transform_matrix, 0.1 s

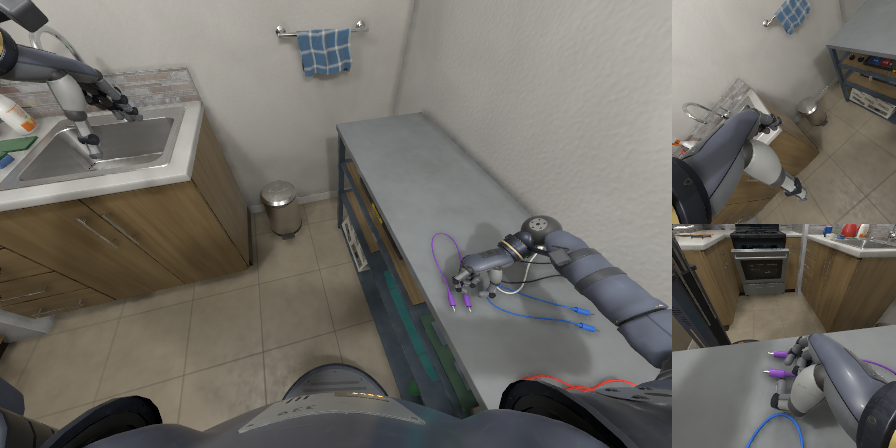R 330 -360 20, -55 14 -82, 24 97 0, 14, tips 17 27 106, 17 68 108, 6 44 74, -10 40 66, -21 39 60. L 507 367 387, 0 0 -100, -100 0 0, 96, tips 15 12 123, 21 -106 124, 4 -106 125, -13 -107 122, -28 -104 102. Base. Head -2 52. Camera 126 -2 596, 62 -2 -79, -3 -100 0
right matrix: -0.797 0.243 -0.552 0.330 0.199 0.970 0.140 -0.360 0.570 0.001 -0.822 0.020; gripper: 0.014; thumb: 0.017 0.027 0.106; index: 0.017 0.068 0.108; middle: 0.006 0.044 0.074; ring: -0.010 0.040 0.066; little: -0.021 0.039 0.060
left matrix: 0.000 -1.000 -0.001 0.507 -1.000 0.000 0.000 0.367 0.000 0.001 -1.000 0.387; gripper: 0.096; thumb: 0.015 0.012 0.123; index: 0.021 -0.106 0.124; middle: 0.004 -0.106 0.125; ring: -0.013 -0.107 0.122; little: -0.028 -0.104 0.102
base: 0.000 0.000 0.000
head: -0.033 0.903

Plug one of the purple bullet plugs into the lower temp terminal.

right matrix: -0.797 0.245 -0.552 0.322 0.201 0.970 0.140 -0.360 0.570 0.001 -0.822 0.010; thumb: 0.017 0.026 0.106
left matrix: 0.000 -1.000 0.000 0.507 -1.000 0.000 0.000 0.367 0.000 0.000 -1.000 0.387
